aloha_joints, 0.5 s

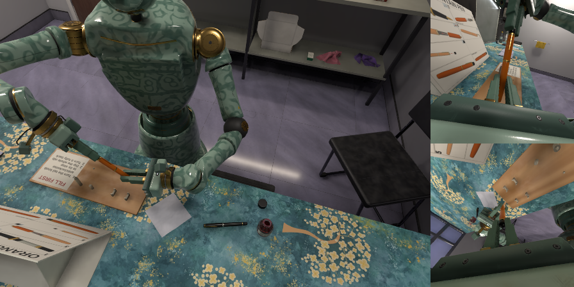R joints 119 39 -92 97 -85 75 -102, 565 -66 962, 6 56 -82, -67 -59 -45, 13. L joints 57 24 -39 83 -82 74 -94, 570 5 865, -5 -99 -9, -100 5 -2, 13. Torso joints 175. Base. Camera 970 280 1563, -62 0 -79, -4 100 3
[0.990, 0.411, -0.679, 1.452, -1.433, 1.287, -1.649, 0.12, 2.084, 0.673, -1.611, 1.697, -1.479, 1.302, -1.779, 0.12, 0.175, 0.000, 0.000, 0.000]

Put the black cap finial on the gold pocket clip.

[0.992, 0.412, -0.679, 1.457, -1.435, 1.285, -1.644, 0.00, 2.119, 0.666, -1.657, 1.694, -1.437, 1.284, -0.694, 0.08, 0.174, 0.000, 0.000, 0.000]
